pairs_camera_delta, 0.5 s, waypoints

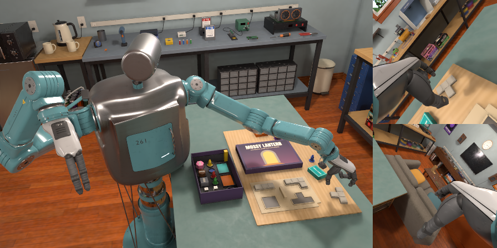R -260 117 724, 6 83 56, 44 48 -76, 96, tips 15 -12 123, 21 106 124, 4 106 125. L 602 232 1168, 5 83 56, -99 -4 16, 45, tips 15 -6 124, 15 -88 125, 6 -43 74. Base. Camera 958, -6 -83 -56

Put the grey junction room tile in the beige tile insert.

R: position x=+0 y=+0 z=+0 | L: position x=+10 y=+51 z=+33 rotation rx=-0.1 ry=-1.1 rz=-1.5 grip=-1 thumb thumb_x=+0 thumb_y=+0 thumb_z=+0 index index_x=+0 index_y=+0 index_z=+0 middle middle_x=+0 middle_y=+0 middle_z=+0 | base forward=+0 left=+0 turn_left=+0.0
